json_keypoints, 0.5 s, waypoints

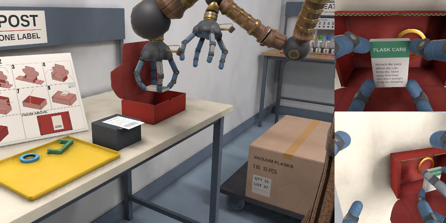R 548 -205 1059, 0 34 -94, 71 66 24, 159, tips 0 -89 179, 89 0 179, 0 89 179, -89 0 179. L 659 -18 972, -1 1 -100, -71 70 1, 84, tips 0 52 178, 53 0 178, 0 -51 178, -53 1 178. Base. Camera -103 1083 1264, 52 -80 -29, -84 -54 0
{"right": {"points": [548.0, -246.4, 1171.8, 484.1, -264.7, 1037.7, 610.9, -146.1, 1080.4], "thumb": [0.0, -89.2, 179.2], "index": [89.0, 0.0, 179.3], "middle": [0.1, 89.2, 179.4], "ring": [-88.9, 0.2, 179.4]}, "left": {"points": [659.9, -19.0, 1091.7, 621.9, 18.4, 972.4, 695.7, -54.1, 971.0], "thumb": [0.0, 52.1, 178.5], "index": [53.5, 0.1, 177.9], "middle": [0.4, -51.0, 178.5], "ring": [-53.3, 0.7, 178.4]}, "base": [0.0, 0.0, 0.000]}

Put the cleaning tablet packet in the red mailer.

{"right": {"points": [548.0, -245.7, 1172.2, 484.1, -264.2, 1038.0, 611.1, -145.3, 1080.8], "thumb": [0.0, -89.3, 179.2], "index": [89.4, 0.0, 179.2], "middle": [0.1, 89.6, 179.4], "ring": [-89.3, 0.2, 179.3]}, "left": {"points": [663.1, -51.4, 1007.7, 631.5, -19.7, 887.9, 695.1, -81.6, 887.6], "thumb": [0.0, 46.8, 177.1], "index": [47.4, 4.7, 176.3], "middle": [-3.6, -44.3, 176.7], "ring": [-46.1, -2.2, 176.6]}, "base": [-0.8, -0.7, 0.000]}
